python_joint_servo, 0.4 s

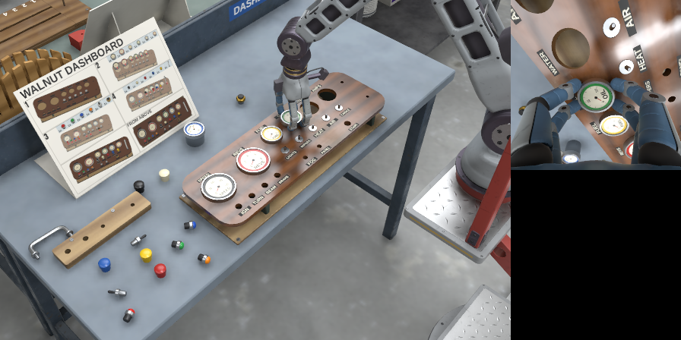R joints -21 31 111 0 38 -133, 749 183 84, 0 0 -100, -90 44 0, 42, tips 19 -28 146, 18 30 146, -18 33 147, -18 -32 147. Torso joints 441. Base. Camera 1 1103 1184, 46 -48 -74, -72 -69 0
arm.servo_j([-0.365, 0.534, 1.937, -0.005, 0.669, -2.319])
arm.gripper.move(0.042)
arm.move_thumb(0.019, -0.028, 0.146)
arm.move_index(0.018, 0.030, 0.146)
arm.move_middle(-0.018, 0.033, 0.147)
arm.move_ring(-0.018, -0.032, 0.147)
torso.move(0.441)
base.move(0.000, 0.000, 0.000)

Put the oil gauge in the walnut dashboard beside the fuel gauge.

arm.servo_j([-0.365, 0.531, 1.937, -0.005, 0.673, -2.319])
arm.gripper.move(0.052)
arm.move_thumb(0.019, -0.035, 0.146)
arm.move_index(0.018, 0.035, 0.146)
arm.move_middle(-0.018, 0.038, 0.146)
arm.move_ring(-0.018, -0.037, 0.146)
